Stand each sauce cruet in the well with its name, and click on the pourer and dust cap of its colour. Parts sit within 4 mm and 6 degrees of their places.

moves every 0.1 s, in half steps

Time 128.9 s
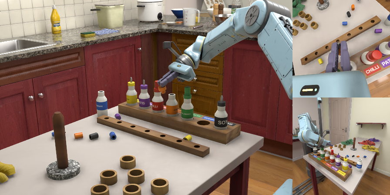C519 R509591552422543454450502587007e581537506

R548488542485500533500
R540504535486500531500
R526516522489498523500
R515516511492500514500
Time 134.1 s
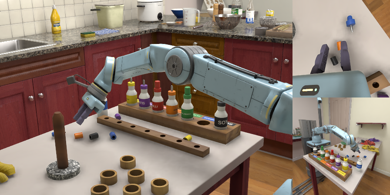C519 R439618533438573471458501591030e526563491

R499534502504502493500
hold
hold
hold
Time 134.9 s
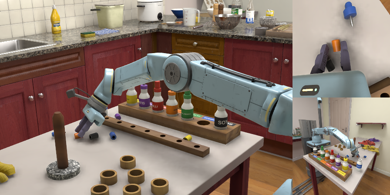C519 R439628534440575474460500592030e525567491

R503514495
hold
hold
R499500502500500500470
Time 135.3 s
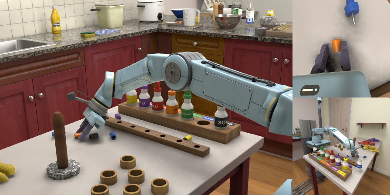C519 R440630533440575474460500592030e525566491

R500500500
hold
hold
hold
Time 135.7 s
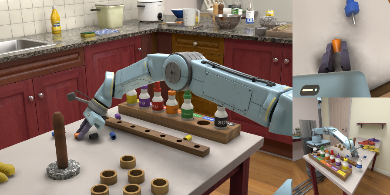C519 R440630533440575474460500592018e525566491

hold
hold
hold
R504472498500496500500
R512448491500490500500
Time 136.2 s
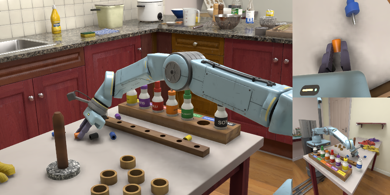C519 R440628533440575473459500591017e526565491

R529446478501488498500
R544466463501488498500
R552482454500486500500e541416501
R555504453498486499500e542440504
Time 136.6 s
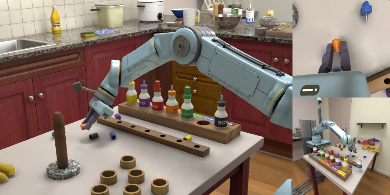C519 R448619526443576468451499587017e532548491

R553524457498484499500
R545536462500484500500
R532540472500484500500
R519538483498486499500
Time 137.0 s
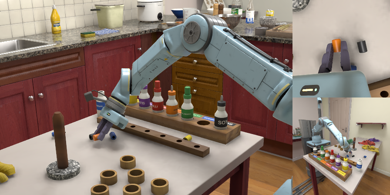C519 R458626518447576462441499581017e538543492

R508530491498490499500
hold
hold
hold
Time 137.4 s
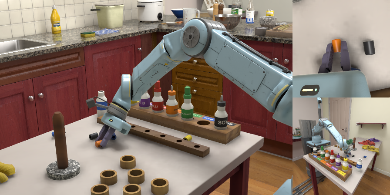C519 R459630517449576459438500578017e537546493

R499500502500500500513
hold
hold
hold
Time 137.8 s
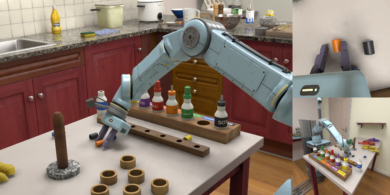C519 R459630517449576459438500578030e537546493

hold
R500496504507500492500
R499490509515500483500
R499486506520502474500
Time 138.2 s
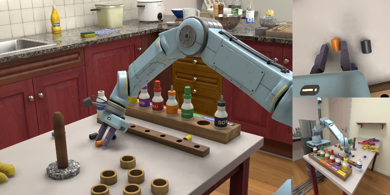C519 R459628518455582465438500578030e535544491

R502486504522502471500
R503486502524500470500
R504486505524500470500
R502486504524500470500
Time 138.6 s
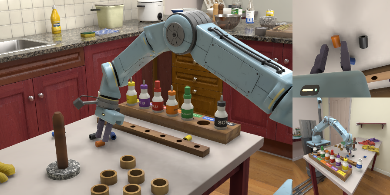C519 R459626519475595480438500578030e526539480

R501488503524500470500
R500486500524500470500
R500486500524500470500
R500488500524500467500
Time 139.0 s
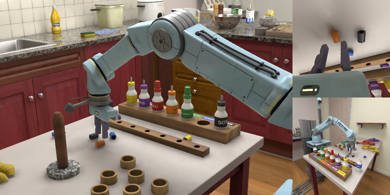C519 R460623519497600498438500578030e517539470

R497492498523502469500
R495496497524500470500
R495496497524500470500
R495502497521500473500
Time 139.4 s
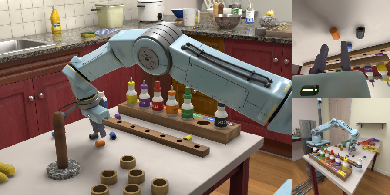C519 R459622518519597515438500578030e508545460

R498508499517500480500
R500506500509500489500
hold
R500500500501500498500
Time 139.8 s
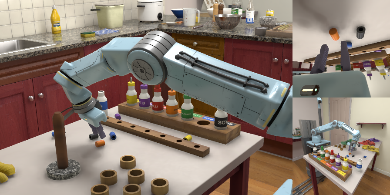C519 R459623518527594521438500578030e505550457

hold
hold
R498520499500502500500
R497538498500504500500
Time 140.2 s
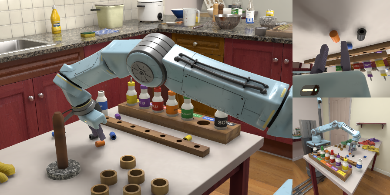C519 R458625518527594521439500579030e504551457

R499540497500504500500
R503526495
R503514495
hold
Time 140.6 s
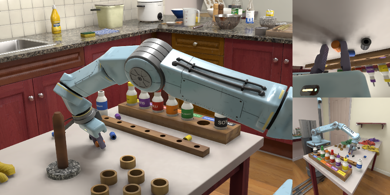C519 R459631517528594521440500580030e503554457

hold
R500498500499500502470
hold
R500500500500500500500
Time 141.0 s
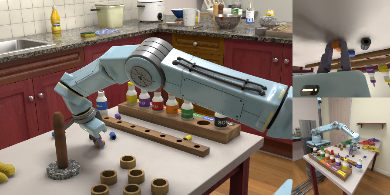C519 R459630517527594520440500580018e504554457

hold
hold
hold
hold
hold
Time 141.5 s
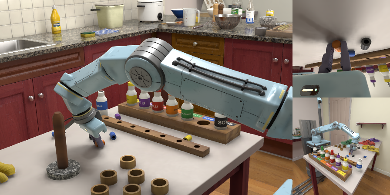C519 R459630517527594521440500580017e503554457

R509478508493500508500
R523456516485500517500
R543440530481500524500
R552446537478498526500
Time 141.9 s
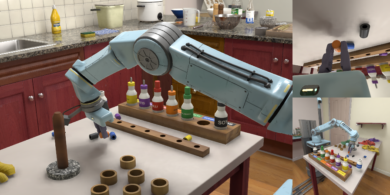C519 R463623520517598512440500580017e510543462

R555450541477498528500
R554456538476500530500
R546466532477500528500
R545468533477498528500
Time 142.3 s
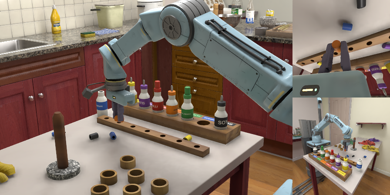C519 R474613528496600495439501579017e526531473

R544468532477498528500
R544468532477498528500
R546468532477498528500
R545468533477500528500
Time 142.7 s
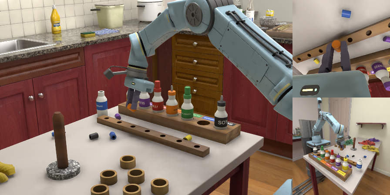C519 R484606535475594478437502578017e540528484

R545468533477500528500
R545470533477498528500
R546468532477498528500
R546468532477500528500
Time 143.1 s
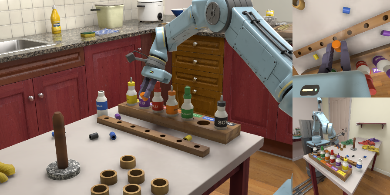C519 R494599543456582462437502577017e554530495

R545468533477500528500
R546470536477500531500
R549472535477500531500
R547472534477498528500
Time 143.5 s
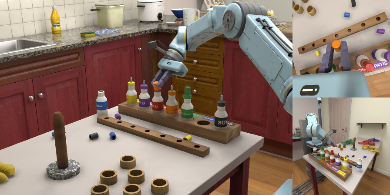C519 R504592550440563450436501577017e566538504

R548476537477498528500
R548486537478500529500
R541500529480500526500
R528514519483500520500
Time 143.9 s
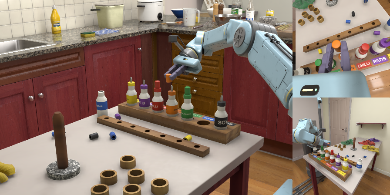C519 R515588558430541441436500577017e575552512

R513514510491500511500
R505506503497500505500
hold
R498502499
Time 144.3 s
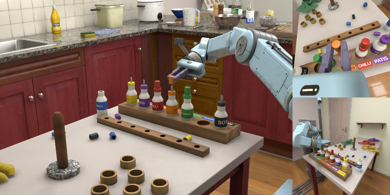C519 R516590559428534440436499577017e577557513

hold
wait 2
R497500501
hold
hold
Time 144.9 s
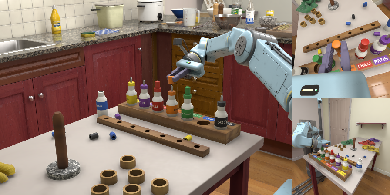C519 R516590559428534440436499577017e576558513

hold
R502508501498500499500
R502516504
R501526503
R500534500
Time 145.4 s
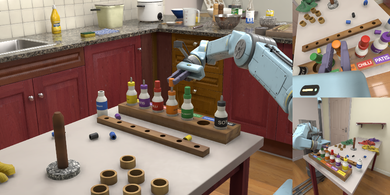C519 R516593560428534440436500577017e576560514

R500542500
R502544501
R502536501
hold
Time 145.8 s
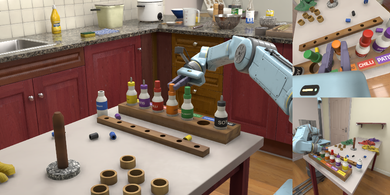C519 R517597560427532439436500577017e576564515

R499520502
R497508501
R497504501
R500504500
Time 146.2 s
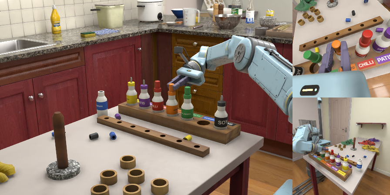C519 R516597560428533439436501577017e576563514

hold
hold
R500500500500500500500
hold
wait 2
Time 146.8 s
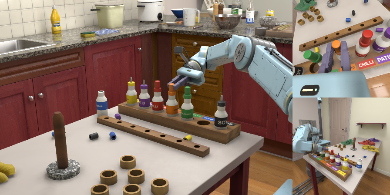C519 R516597560428533439436500577017e576562514

R500500500500500500512
hold
hold
hold
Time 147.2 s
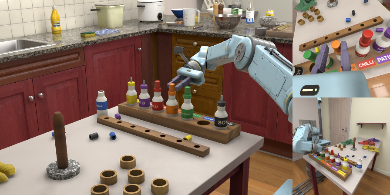C519 R516597560428533439436500577030e576562514

hold
R506488510509500496500
R512470523521500491500
R501450526529498489500
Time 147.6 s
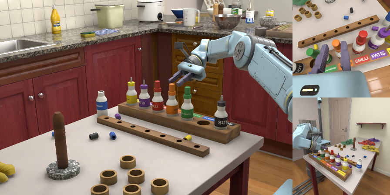C519 R518592563429542443436495576030e576561514

R485438521534498490500
R473452503533498491500
R469470482528498491500
R466486471527498490500
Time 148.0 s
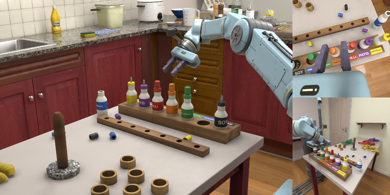C519 R512584562434559454434482573030e572549510

R461494472529498489500
R453496477534496490500
R446496485537496489500
R445496491535494488500
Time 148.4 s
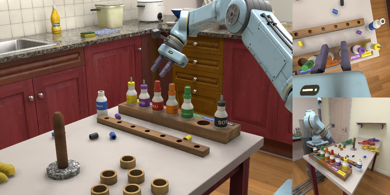C519 R501583557440574469430470564030e567533501

R443496499536492486500
R440496504536492486500
R441496510536492486500
R444498513536490486496
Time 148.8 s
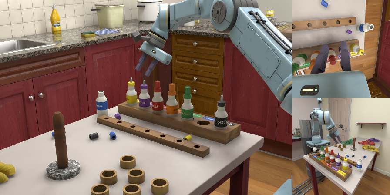C519 R489582559450585486422462550029e556530496

R443504518534490485500
R444510521534490485500
R446520522534488485500
R450528522532486484500
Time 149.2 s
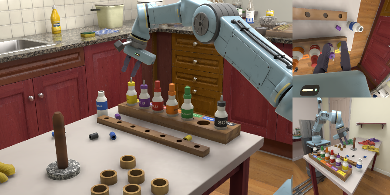C519 R477585563460592505414461533026e545536493

R457538522531486483500
R463544520532484481500
R468550519532482481500
R477552516529482482500
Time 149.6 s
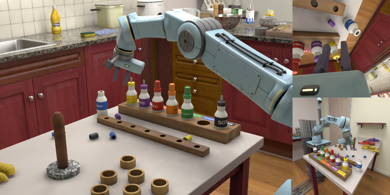C519 R469595567471593522406468513026e535545491

R482556515527482481500
R484558512525480480500
R490560510525480480500
R493560508523478481500
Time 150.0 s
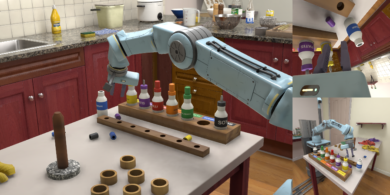C519 R467608569480591536402481493026e529550489

R497558505521476480500
R498558503519474479500
R499556502516476481500
R499550502509478484500
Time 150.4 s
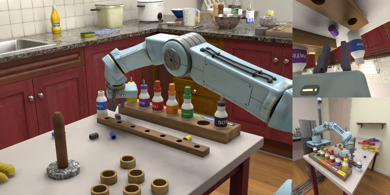C519 R466620570485589544404497474026e525555487

R500528500505488491500
hold
R500498500500500500500
hold
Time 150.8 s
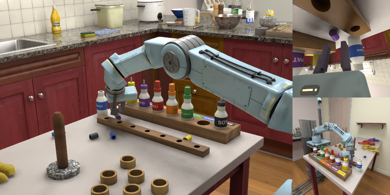C519 R466623570486588545405500470026e524556487

hold
hold
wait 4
R502508504500498500500
R502516508
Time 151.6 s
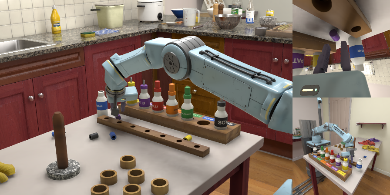C519 R466624571486588544405500469026e525557488

R502524508500498500500
R501526503
R501524498
R502522501
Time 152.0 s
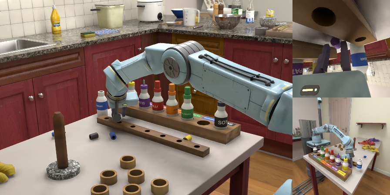C519 R467629571485588544405500469026e525560489

R502514501
hold
hold
R498498499500500500474
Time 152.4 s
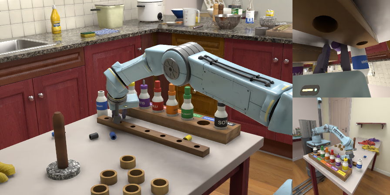C519 R467630572485588544405500469026e525561489

R500500500
hold
hold
hold
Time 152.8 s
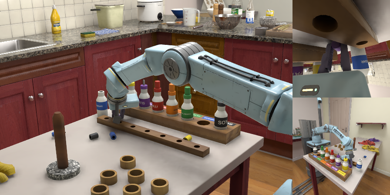C519 R467630572485588544405500469018e525561489

hold
hold
hold
R504484500502492492500
R508470502506484482500
